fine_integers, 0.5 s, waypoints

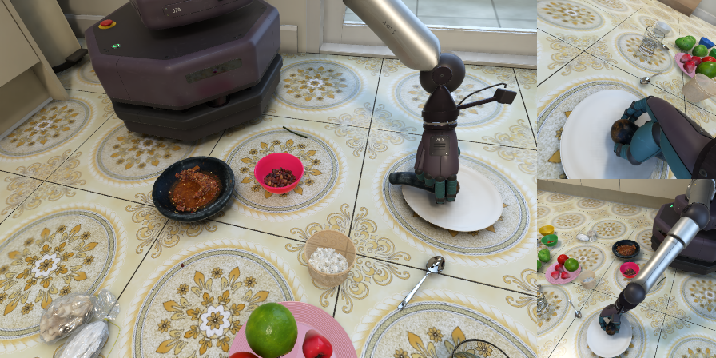R 697 332 36, 7 30 -95, 68 -71 -17, 40, tips 15 18 124, 24 73 125, 6 73 125, -9 41 58, -21 40 53. Camera 958 -174 592, -63 25 -73, 45 89 -9
69717,33181,3604,-26762,-10427,-2556,3972,1506,1786,12437,2363,7255,12522,618,7261,12540,-948,4107,5752,-2122,4023,5255

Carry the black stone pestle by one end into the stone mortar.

69250,32186,12987,-26710,-10542,-2551,2490,1876,6079,10835,2090,4964,11825,529,4993,11609,-1009,4361,5539,-2108,4110,5186
